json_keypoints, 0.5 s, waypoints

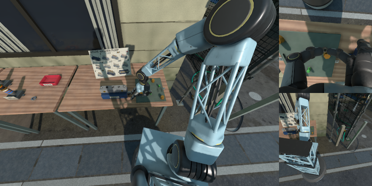R 489 303 898, 0 0 -100, -30 95 0, 9, tips 0 -18 158, 30 105 172, 0 14 161, -30 101 174. Base. Camera 10 220 1626, 56 13 -82, 23 -97 0
{"arm": {"points": [489.3, 303.4, 1018.2, 493.7, 289.5, 898.2, 484.9, 317.4, 898.2], "thumb": [0.0, -18.4, 158.1], "index": [30.3, 105.0, 171.9], "middle": [0.0, 14.2, 160.5], "ring": [-30.3, 100.7, 173.5]}, "base": [0.0, 0.0, 0.000]}

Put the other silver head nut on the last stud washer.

{"arm": {"points": [479.8, 404.2, 1073.6, 487.6, 399.2, 953.5, 470.5, 409.6, 953.7], "thumb": [0.0, -14.3, 155.6], "index": [30.3, 96.6, 175.2], "middle": [0.0, 6.2, 156.7], "ring": [-30.3, 94.7, 176.5]}}
